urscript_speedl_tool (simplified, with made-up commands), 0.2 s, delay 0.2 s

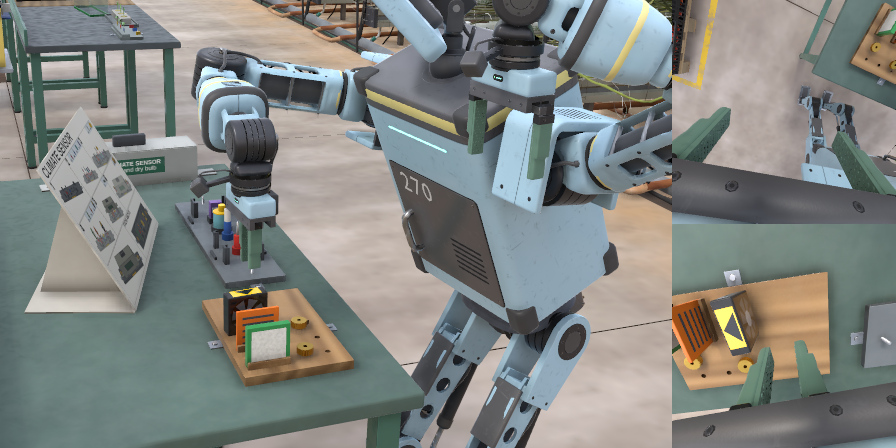R -123 632 1450, 0 100 1, -44 0 90, 24. L 234 352 1164, 0 100 0, -51 0 86, 110. Base. Camera 754, 1 36 93, 100 -4 0

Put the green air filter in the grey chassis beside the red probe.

right: speedl(in_tool([0.045, -0.223, -0.001, -0.03, 0.00, 0.11]), a=5)
right: rq_move(200)
left: speedl(in_tool([0.000, 0.000, 0.000, 0.00, 0.00, 0.00]), a=5)
left: rq_move(0)
set_base([0.000, 0.000, 0.00])
